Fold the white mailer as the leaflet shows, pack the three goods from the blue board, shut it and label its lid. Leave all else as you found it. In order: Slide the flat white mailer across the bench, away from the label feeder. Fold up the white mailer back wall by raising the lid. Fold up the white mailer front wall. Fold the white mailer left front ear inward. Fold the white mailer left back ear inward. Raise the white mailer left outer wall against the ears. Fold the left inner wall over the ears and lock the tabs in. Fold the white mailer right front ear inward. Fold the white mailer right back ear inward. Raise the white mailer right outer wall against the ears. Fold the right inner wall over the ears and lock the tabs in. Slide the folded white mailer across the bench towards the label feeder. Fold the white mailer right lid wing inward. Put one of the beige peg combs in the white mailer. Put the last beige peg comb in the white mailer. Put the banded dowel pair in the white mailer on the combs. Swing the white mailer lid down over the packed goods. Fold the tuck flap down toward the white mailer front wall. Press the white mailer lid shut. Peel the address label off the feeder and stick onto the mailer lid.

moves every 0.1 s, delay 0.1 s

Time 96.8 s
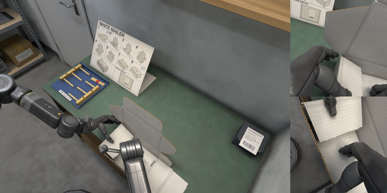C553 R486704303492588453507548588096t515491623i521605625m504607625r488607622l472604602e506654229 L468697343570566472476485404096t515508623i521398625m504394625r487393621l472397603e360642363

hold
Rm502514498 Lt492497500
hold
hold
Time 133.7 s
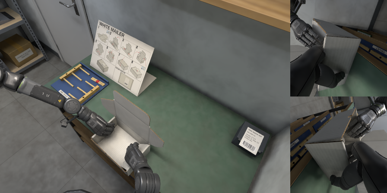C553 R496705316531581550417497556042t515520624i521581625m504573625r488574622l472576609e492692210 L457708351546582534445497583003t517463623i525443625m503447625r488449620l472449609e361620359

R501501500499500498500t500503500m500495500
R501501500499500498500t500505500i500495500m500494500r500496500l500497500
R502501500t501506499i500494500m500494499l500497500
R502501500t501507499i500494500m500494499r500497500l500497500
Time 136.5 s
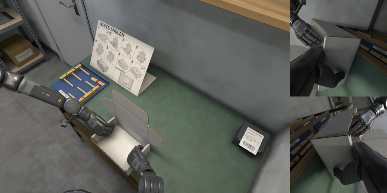C553 R499705315529581551417495556004t516540621i521559623m504558625r487558621l472560609e492691208 L456708351547582534445497584003t517463623i526443625m503448625r488449620l472449609e361620359

R499498502t504527487
Ri500487496l501498499
Rm500487494l500498499
hold
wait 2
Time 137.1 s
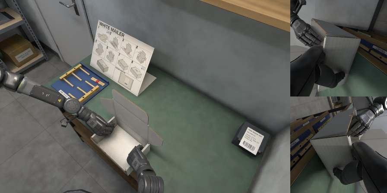C553 R498705315529581551417494556003t516539622i522558624m504557625r488558621l472558609e492691208 L456708351547582534445497584003t517463623i526443625m503448625r488449620l472449609e360620359

R499507502499500499500t503522490i499492496m501489495l500499500 Lt502473488i495515494m502509496
R499514502498500497500t502517493i499494497m501491496r500498499 Lt501478491i495512495m502508496r500499501
R499519502498500497500t501513495i499496498 Lt501481493i495510496m502507497
R498520502497501497500t501511496i499498499m501493497r499500500 Lt501484495i497509497m501507497
R499521502t502509498i500498500 Lt501486495i499508497m500506497
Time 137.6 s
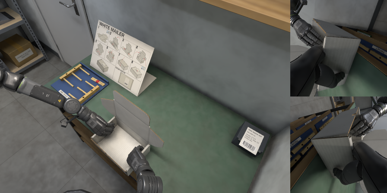C553 R498707315532580551417497556004t515539622i521558623m504557625r488557621l472557609e492692208 L456708351546582534445497583004t516463623i522442625m504447626r488448621l472449609e361620359

Rt502509497i500499500m500495498 Lt501487496
Rt502509497 Lt501488496i500507497
Rt502508498i499500500m500495499 Li500507498
Ri500501500 Lt501489497m501505498
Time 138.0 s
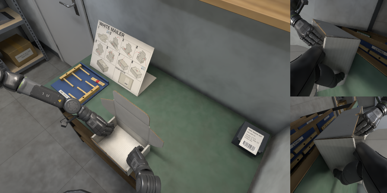C553 R498709315533581549418499557005t513537623i521558624m504556625r487557621l472557609e492692209 L456708350545583534445496583004t515464624i521442625m503447626r488448621l472449609e362620359

Rm501496499 Li500506498
Rt503508498
R500511502499499498500t503507498m500496498 L497509502t501490497i499506498
R499506502498499497500 L497504502
R500502506498499496500t502508498i500499500m500495498 L498501506
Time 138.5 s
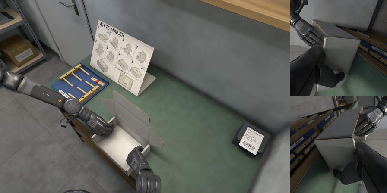C553 R498709315533582548417500556006t514536623i521559624m504556626r487557621l472557609e492692209 L456708350545583534445496583005t515464624i521442625m504446626r488448621l472449609e362620359

R501500514 L499500513501501498500
R503500522500499497500 L501500522501500498500
R505500526500499498500i500498500m500494498 L502500526
R506500528500499499500 L503500527501500499500
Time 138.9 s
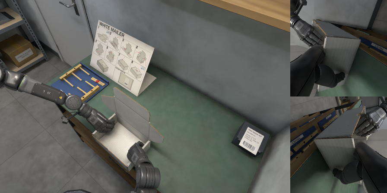C553 R499709321535581547417504555006t515537623i521559624m504556626r487557621l472557609e493691215 L457708356545582534445496583005t516464624i521442625m504447626r488448621l472449609e360620359

R506501529500499500500m500493498 L503500527501499499500
R504500523 L502500522
R502500512 L500500512
R500500503501500499500
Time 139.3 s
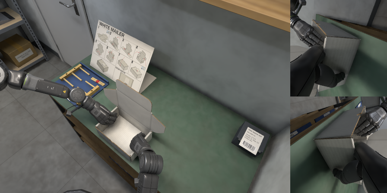C553 R501709331534582546416504554005t515537623i521559624m503556626r487557621l472557609e492690226 L458708366545582535444496582005t516464624i521442625m504447626r488448621l472449609e361623360

hold
hold
Rt500508497i500498499 B504499500
Lt499490497 B514498500
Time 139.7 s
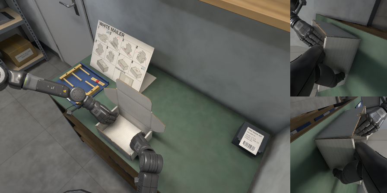C553 R501709331535581547416504554005t515537623i521559624m503556627r487557621l472557609e492690227 L458708366545582535444496582005t516464624i521442625m504447626r488448621l472449609e361624360

R501501500m501492496 B528496500
B540495500
B546493500
B546493500
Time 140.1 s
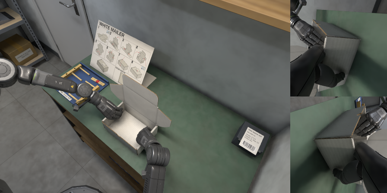C553 R510709340535581547416505554005t515537623i521559624m504556626r487557621l472557609e499690234 L467707375545582535444496582005t516464624i521442625m504446627r488448621l472449609e368624367

B540494500
B528497500
B513499500
hold
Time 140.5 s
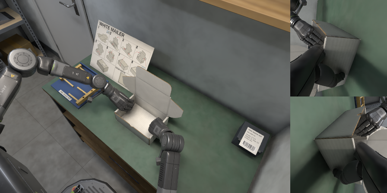C553 R522709351534581547416504554005t515537623i521559624m504556626r487557621l472557609e512690245 L479708386545582535444496583005t516464624i521442625m504446627r488448621l472449609e380624379

Lt498491497
Rt499508498
hold
hold
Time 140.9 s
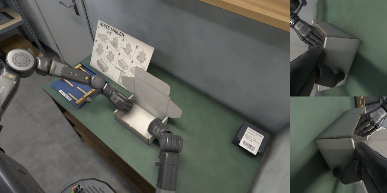C553 R521708350535581547416505554005t514537623i521559624m504556626r487557621l472557609e512690245 L478707385545582535444496582005t515464624i521442625m504446627r488448621l472449609e381624379

hold
hold
R499497499t499506498m500494498 L499500499501500501500
R499495499501500501500t500502499i500499500m500498499 L500501499t499482493i500511496m501508496r500501500
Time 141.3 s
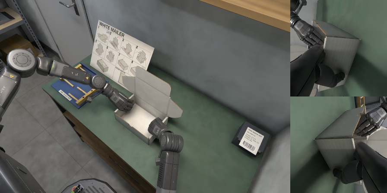C553 R521709350535581547416504554005t514537624i521559624m504556626r487557621l472557609e512690246 L478708385545582535443496582005t515464624i521442625m504446627r488448621l472449609e381624379

R499493499t500499500i500501500m500501500 L500502499502501501500t501470486i499517493m501511494r500502499
R499490499501501502500t500499500r500502500l500502500 L499503499502501501500t502467483i499520491m501513493r500503499
R497480497498502504500t500499500i500502500m500502500r500503500l500503500 L499503499502501502500t502466483l500501500
R495469496494503506500t500498500i500503500m500502499r500504500l500503500 Lt502467483i499521491m501514493
